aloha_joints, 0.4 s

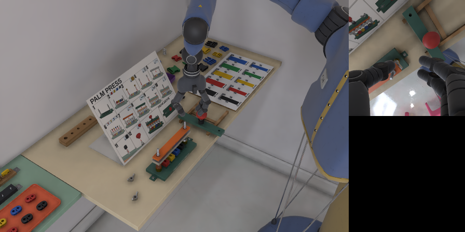R joints 113 42 -118 130 -71 5 -21, 581 -198 151, -1 -1 -100, -96 -28 1, 46, tips 0 -35 176, 15 33 178, -15 34 178. Torso joints 693. Camera 604 997 1156, 3 -76 -65, -100 -3 0
[1.971, 0.725, -2.060, 2.268, -1.232, 0.094, -0.368, 0.30, 0.000, -0.035, 0.176, 0.015, 0.033, 0.178, -0.015, 0.034, 0.178, 0.693]

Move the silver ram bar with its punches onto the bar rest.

[1.960, 0.671, -2.025, 2.226, -1.238, 0.118, -0.054, 0.30, 0.000, -0.035, 0.176, 0.015, 0.034, 0.178, -0.015, 0.033, 0.178, 0.694]
